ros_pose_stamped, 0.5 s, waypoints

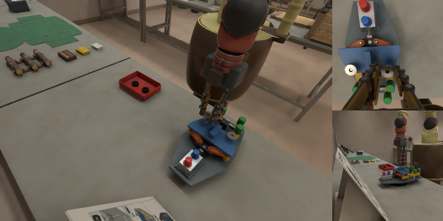R 491 151 136, 0 0 -100, -11 -99 0, 28. Base. Camera 888 255 504, -60 -39 -70, -61 79 8
pose: {position: {x: 0.4912, y: 0.1509, z: 0.1356}, orientation: {x: -0.998, y: 0.056, z: 0.000, w: 0.002}}
gripper: {position: 0.0278}
base: {forward: 0.0000, left: 0.0000, turn_left: 0.000}

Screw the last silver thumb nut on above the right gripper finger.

pose: {position: {x: 0.4914, y: 0.1506, z: 0.1231}, orientation: {x: -0.998, y: 0.056, z: 0.000, w: 0.002}}
gripper: {position: 0.0171}
base: {forward: 0.0001, left: -0.0001, turn_left: 0.000}
